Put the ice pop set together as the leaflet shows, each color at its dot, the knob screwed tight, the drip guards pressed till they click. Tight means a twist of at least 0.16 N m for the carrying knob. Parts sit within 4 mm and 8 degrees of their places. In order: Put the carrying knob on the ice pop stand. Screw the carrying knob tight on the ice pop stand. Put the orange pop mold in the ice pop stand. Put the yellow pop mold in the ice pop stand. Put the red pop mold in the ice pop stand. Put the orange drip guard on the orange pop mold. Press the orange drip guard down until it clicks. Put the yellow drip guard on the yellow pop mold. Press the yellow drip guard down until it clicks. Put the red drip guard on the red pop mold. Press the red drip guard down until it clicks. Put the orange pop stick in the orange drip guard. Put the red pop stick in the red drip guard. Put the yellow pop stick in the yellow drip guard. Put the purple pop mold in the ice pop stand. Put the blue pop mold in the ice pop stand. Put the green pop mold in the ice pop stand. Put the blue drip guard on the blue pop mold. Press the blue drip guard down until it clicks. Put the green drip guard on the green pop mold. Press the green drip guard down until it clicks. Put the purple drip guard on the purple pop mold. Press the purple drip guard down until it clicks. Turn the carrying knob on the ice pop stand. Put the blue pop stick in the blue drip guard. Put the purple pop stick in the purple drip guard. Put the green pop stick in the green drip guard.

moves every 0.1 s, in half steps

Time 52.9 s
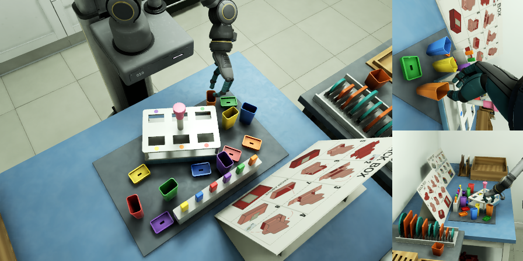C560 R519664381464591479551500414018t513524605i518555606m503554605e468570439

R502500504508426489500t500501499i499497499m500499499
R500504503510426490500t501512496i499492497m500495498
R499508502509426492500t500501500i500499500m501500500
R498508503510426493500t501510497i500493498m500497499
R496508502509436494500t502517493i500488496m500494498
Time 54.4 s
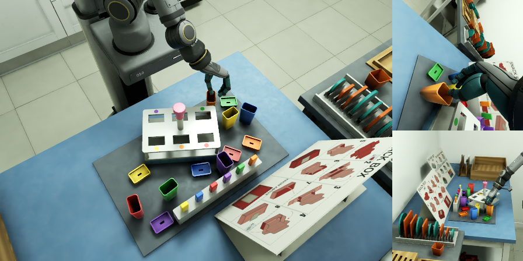C560 R520668382499597474600500497012t513527605i518552605m503552605e457568435

R500506497
R500512497500498500500
R500522497
R500526497
R498526499
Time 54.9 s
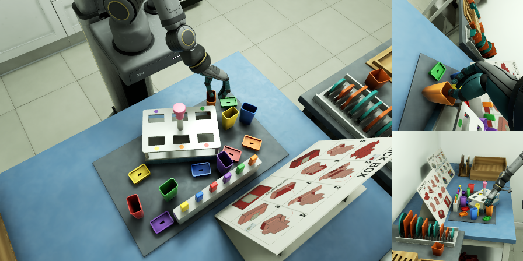C560 R520671381500597474600500498012t513527605i518552605m503552605e460568434

R498522499
R498516499
hold
hold
hold
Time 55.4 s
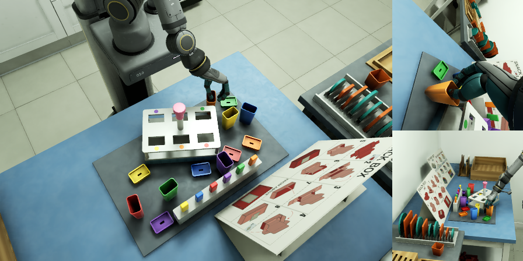C560 R520673381500597474600500498012t513527605i518552605m503552605e463569433

hold
Rt500504500i500498500m500497500
Rt500506500i500495500m500495500
R500502500
Rt500506500i500495500m500495500
Rt500505500i500495500m500495500
Ri500495500m500497500
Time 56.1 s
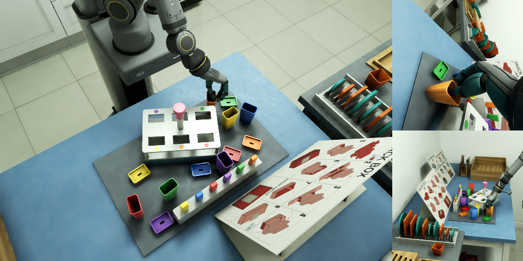C560 R520674382500597474600500498001t512533605i518546606m503546606e464569433

R500500497t500503498i499499499m500499499
R500500497t501509497i499497498m500498498
Rt502513495i499494497m500496498
Rt502513495i500493497m500496498
Ri500492497
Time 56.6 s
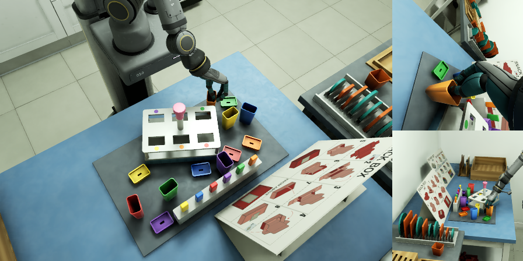C560 R520674382500597474600500498000t513535604i518546605m503546605e464569433

Rm501495498
Rt501512496i499492497
hold
hold
R498474499
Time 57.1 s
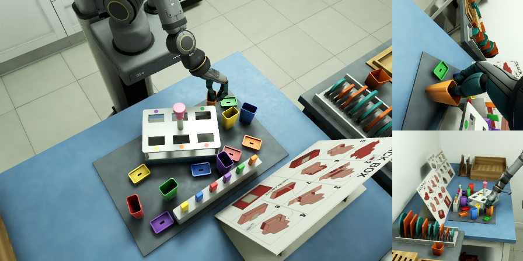C560 R520674382500597474600500498000t513534605i518545605m504545605e464569433

R498446496
R495412494
R494386488501500498500
R492366484
R488354479
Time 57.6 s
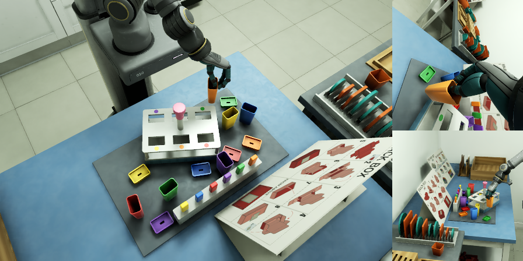C560 R520654380501597475600498499000t513535605i518545605m504546605e448567436

R483346475500502503500
R482344474e457502538
R483342475e480502537
R484344478
R487352480
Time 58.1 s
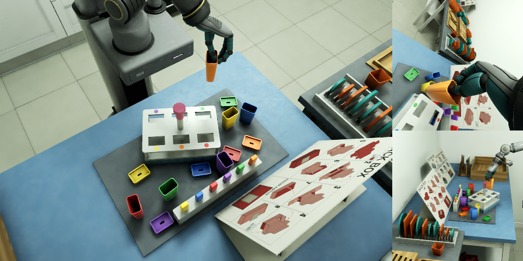C560 R517622376500597475600499498000t513535605i518545605m504546605e439567443

R489366482
R490392483
R492420484
R494462488
R496500492
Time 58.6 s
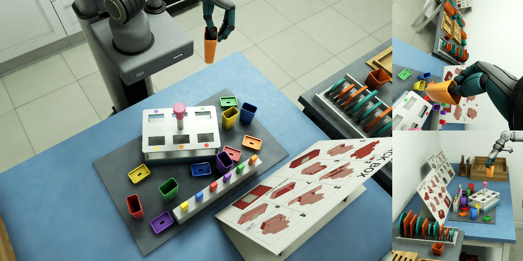C560 R515605373500597475600499498000t513535605i518545605m504546605e441567444

R496518495
hold
hold
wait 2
R501500498
R509494494498500496500
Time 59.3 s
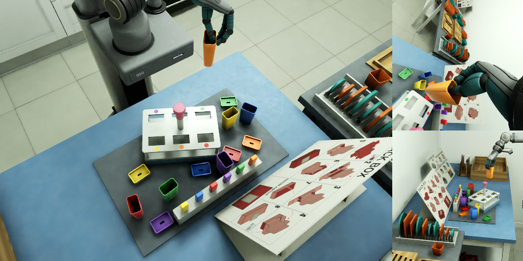C560 R515607373500597475600499498000t513535605i518545605m504546605e441567444

R533476482494500485500
R568444458485502466500
R597404430474510444500
R600374402463524425500e536496485
R579360387457538421500e529498491
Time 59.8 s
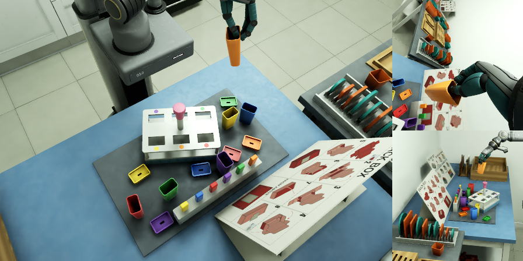C560 R529595364522590463597474496000t513535605i518545605m504546605e445567441

R544370383455546427500e521498495
R515398399460546440500e510500497
R496430422469538457500e504500498
R488460449480528473500
R490480473490516487500
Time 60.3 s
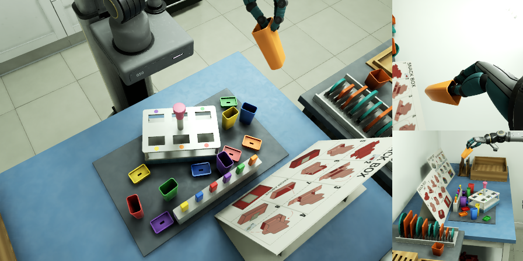C560 R534574345539565435576437483000t513535605i518545605m504546605e448567440

hold
hold
R500498497
hold
hold
R498498496498502499500
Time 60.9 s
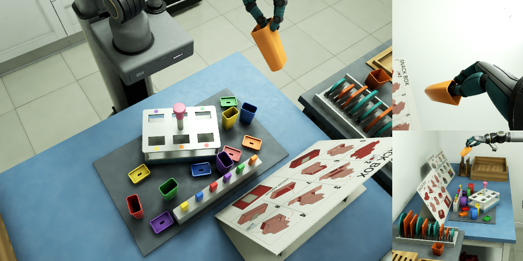C560 R533573343538563432574435482000t513535605i518545605m504546605e448567440

R495490484498510493500
R483476460495524486500
R469468437495538479500
R460470430497544480500
R465480447498536486500
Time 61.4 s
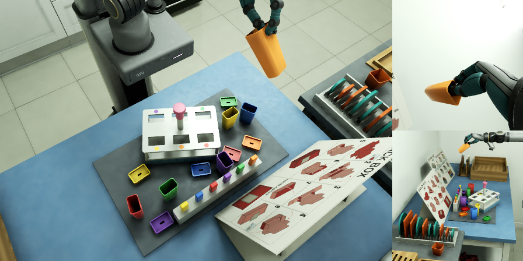C560 R529569335532558425564429472000t513535605i518545605m504546605e449567438

R477490468499522492500
hold
hold
R498498499500502500500
hold
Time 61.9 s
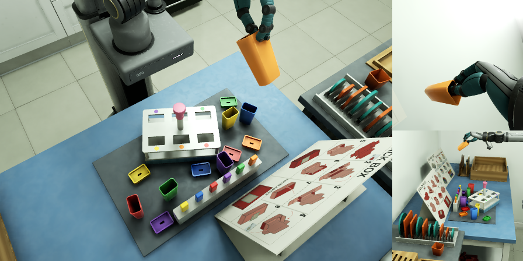C560 R526568331527557422559426466000t513535605i518545605m504546605e450567438

R498498499
R493498490501506498500
R474498471504522495500
R447506451510542490500
R424518438516558489500
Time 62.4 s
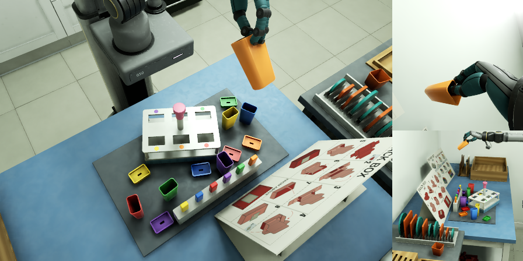C560 R523568328520557421553425460000t513535605i518545605m504546605e451567437

R419530445522560491500
R436528462518548496500
hold
R483510493506512499500
R495502496
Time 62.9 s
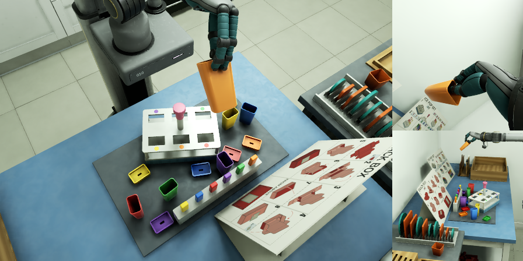C560 R511572321500565424536429439000t513535605i518545605m504546605e453567435

hold
hold
hold
R497500498502502501500
R491506496506506502500
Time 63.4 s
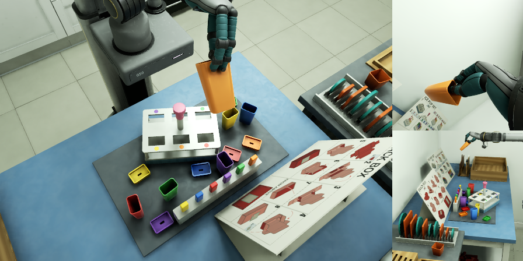C560 R511573321499565424535429439000t513535605i518545605m504546605e453567435

R480516493514514505500
R463534493527526507500
R445562497546538512500
R433596510566546512500
R434626536584548510500
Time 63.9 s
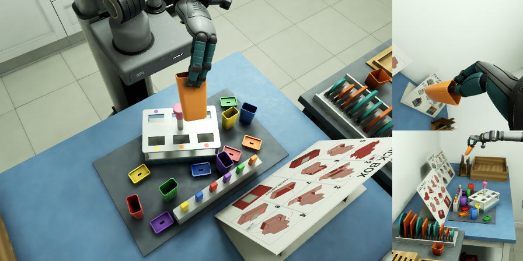C560 R501584321481582447522451416000t513535605i518545605m504546605e456568432

R447644568594540507500
R466636589590528502500
R485604588572516501500
R494562562546508499500
hold
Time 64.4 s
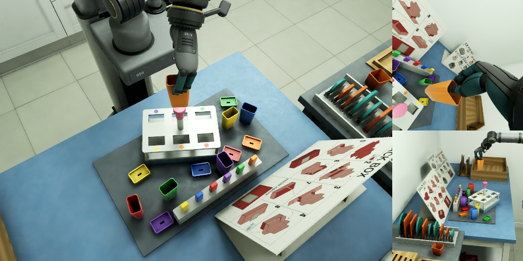C560 R495606338474597496508498400000t513535605i518545605m504545605e458568430

R499510512
hold
Rt500512495i499493497m500494497
hold
R500496497
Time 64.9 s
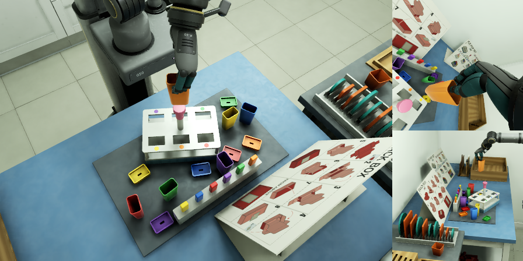C560 R495607338474597498508500400000t513534604i518545605m504545605e458568430

R500482497
R498482499
R498508499
R498552499
R498600499
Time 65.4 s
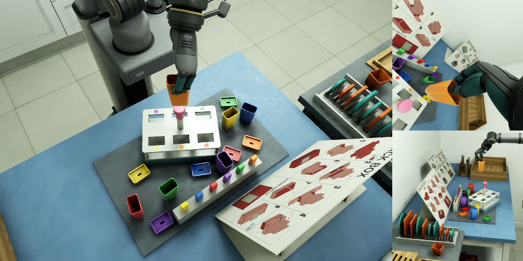C560 R495609338474597498508500400000t513534604i518545605m504545605e458568430

R500632500
R500650500
R500654500500498500500
R499644502
R499626502
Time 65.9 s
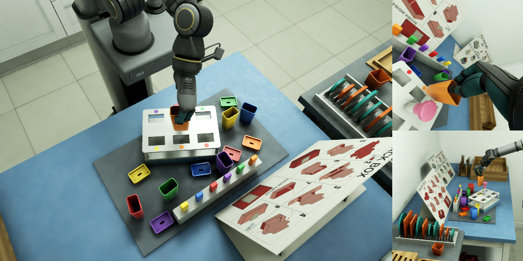C560 R495638338474596498508500400000t513534604i518545605m504545605e460569428

R499600502
R499574502
R498542499
R498520499
hold
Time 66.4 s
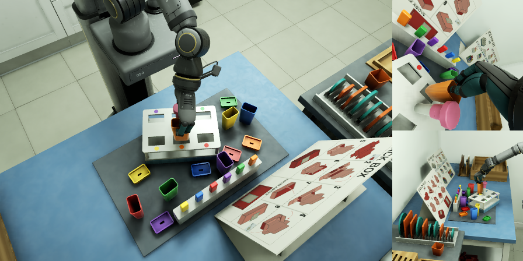C560 R495650338474597498508500400000t513534604i518545605m504545605e463571425

hold
hold
R498512499502500501500
R497524500502498501500
R497538500
R500546500502496501500
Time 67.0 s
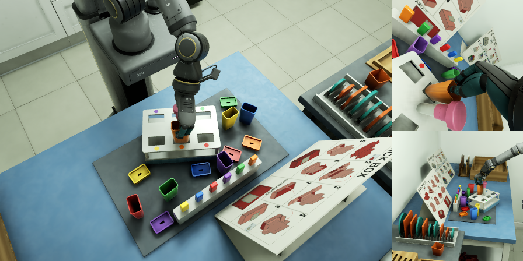C560 R495654339474596498509500400000t513534604i518545605m504545605e464571424

R500552500
R501552498502496501500
R501544498
R500534500
R500524500
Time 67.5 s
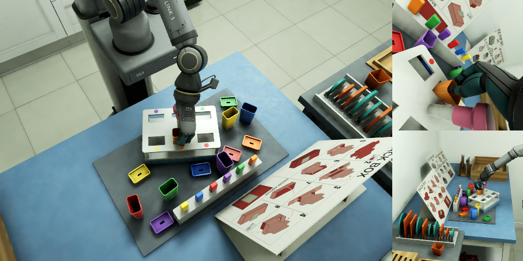C560 R495663338473596498511501401000t513534604i518545605m504545605e468573421

R498514499t500509497i500495498m500496498
R498508499t500503499i500498499m500499499
Rt500499500i500501500m500501500
Rt500499500i500501500m500501500
Rt500498500i500502500m500502500
Rt500498500i500502500m500503500
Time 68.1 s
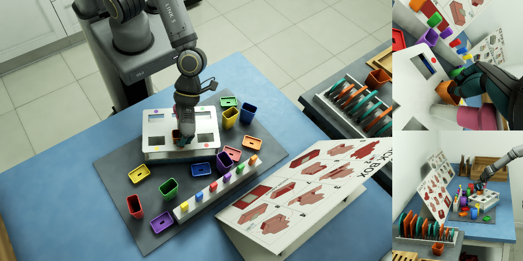C560 R495665338473596498511501401002t512532605i518547605m504547605e468574420

Rt500494500i500505500m500505500
hold
Rm500503500
hold
hold
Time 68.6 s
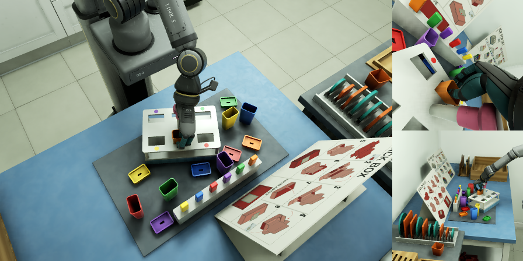C560 R495665338473596498511501401013t512527605i518552605m503552605e468574420

hold
R501480498
R503458500
R515438506
R531432515500498500500t500498500i500502500m500502500
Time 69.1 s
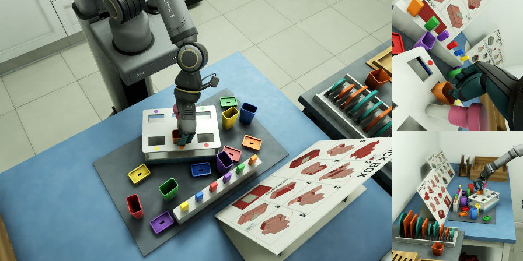C560 R495660339473596498511501401013t512527605i518552605m503552605e467572422

R560444537502486494500t500492500i500508500m500508500
R584462557502474487500t500488500i500512500m500512500
R600488577505460479500
R609508588507450473500
R611524592511444468500
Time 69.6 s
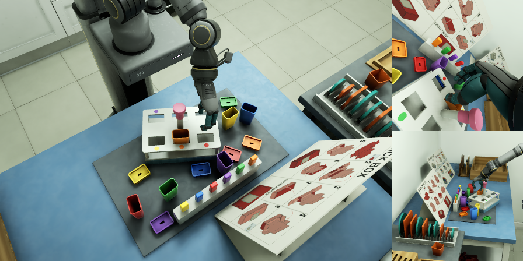C560 R512653350483598496529501404036t512515605i518564605m503564605e463570428

R606534589513444470500
R591548575512456474500
R572560558509470482500
R546564539506482489500
R526556522
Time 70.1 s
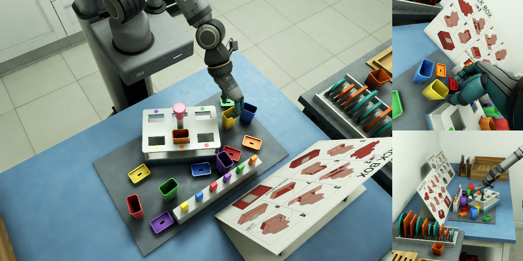C560 R530663364499600500555500417037t512515605i518564605m503564605e465571427

R510538510
hold
R500508500
R500502500
hold
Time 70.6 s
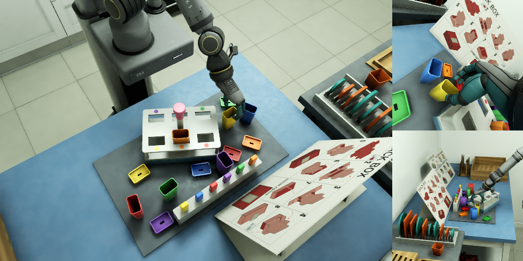C560 R531668366500600500557500418037t512515605i518564605m503564605e468572426

hold
R500510497
R498518496
R498526496
R498526499
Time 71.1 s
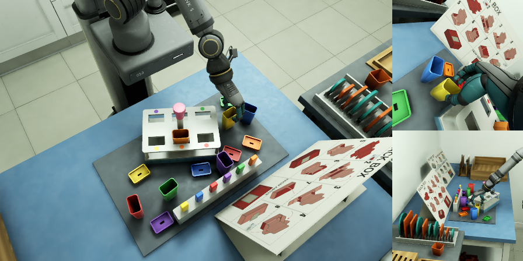C560 R531671366500600500557500418037t512515605i518564605m503564605e470572426

R498522499
R500516500
hold
hold
hold
Rt500504500i500497500m500497500
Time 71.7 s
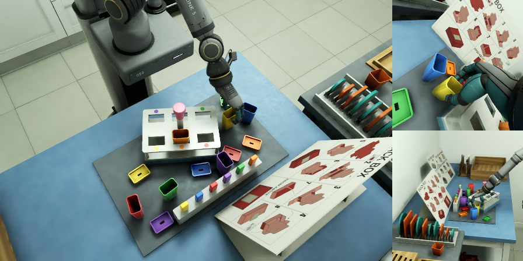C560 R531673366500600500557500418037t512515605i518564605m503564605e473573426

Rt500506500i500495500m500495500
Rt500506500m500495500
Rt500505500i500495500m500495500
Rt500505500i500495500m500495500
Rt500501500i500499500m500499500
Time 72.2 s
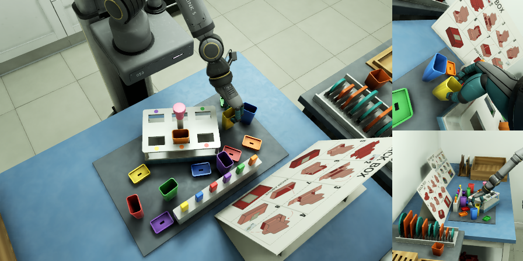C560 R531673366500600500557500418026t512520605i518558606m503558606e473573426

Rt501506498i500498499m500499499
Rt501511497i499496498m500498498
Rt501514496i499493498m500496498
Rt501512497
Ri500492499
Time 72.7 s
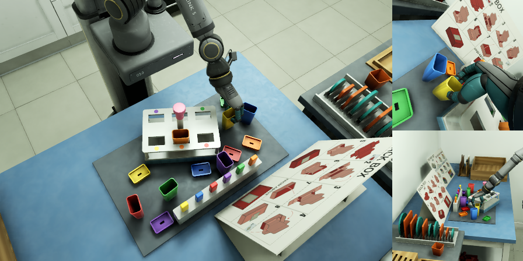C560 R531673366500600500557500418025t513522604i517559605m503559605e473573426

Rm500495499
hold
hold
hold
R498474499500502500500
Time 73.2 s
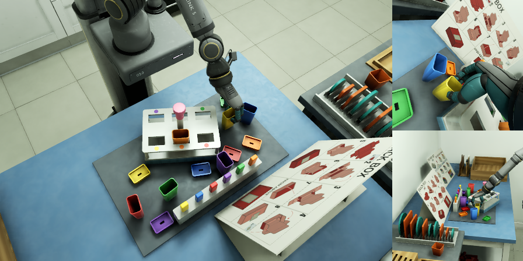C560 R531673366500600500557500418025t513522604i518559605m503559605e473573426

R497446498
R492408494500506500500
R487380490500510500500
R477360488500516500500
R466352485500520500500
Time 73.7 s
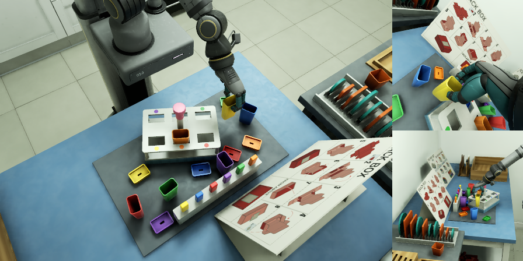C560 R529653364500600500551500414025t513522604i518559605m503559605e462569429

R452354477500522500500
R437360471500522500500
R419374462502522501500t500511498
R405386454502522501500
R389404448502522501500
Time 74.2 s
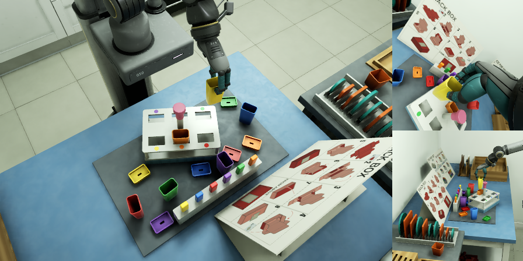C560 R514627358500600500537500407025t512521605i518558605m503558605e452567438

R378422442500524500500
R368446437500524500500
R363472436500524500500
R369514438500522500500
R382554445500522500500
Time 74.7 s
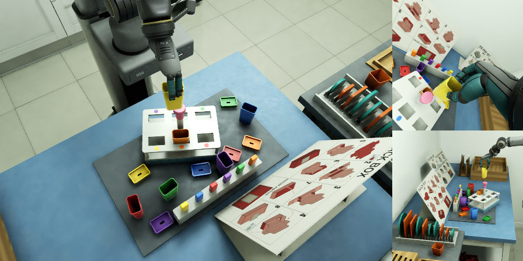C560 R489620346501600500522500403025t512521605i518558605m503558605e447567441

R408596457499522502500
R434620468499522502500
R457626481499518502500
R476618489500514500500
R488596496
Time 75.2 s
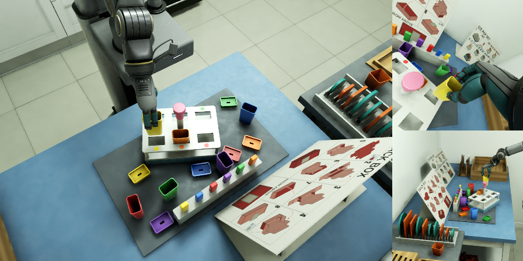C560 R477642340500600500510500400025t512521605i518558605m503558605e449567436

R494572498500506500500
R498544499
hold
hold
hold
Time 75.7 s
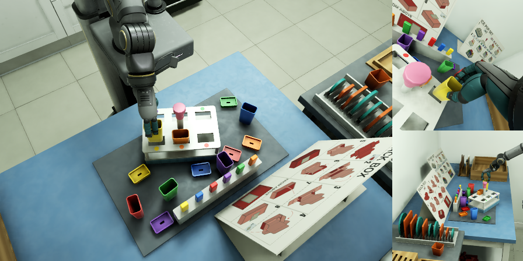C560 R477650340500600500508500400025t512521605i518558605m503558605e451567433

hold
R500510497
R501522496
R501538496
R500546497501498498500
R500552500
